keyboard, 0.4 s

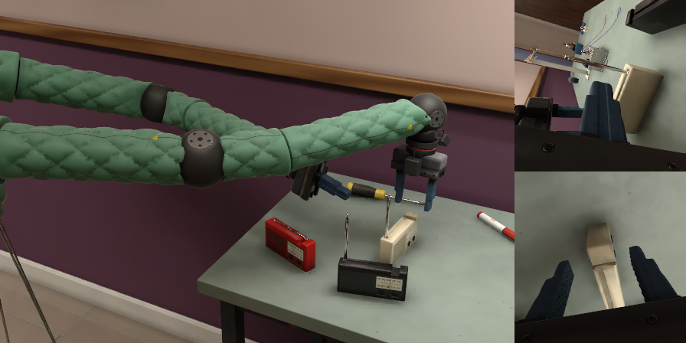R 340 782 1374, -6 99 -9, 82 0 -58, 60. L 178 740 1339, 75 21 -63, -22 97 6, 0. Camera 886, -1 45 89, 100 2 0

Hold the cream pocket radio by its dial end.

R> d1 f3 w1 L> w1
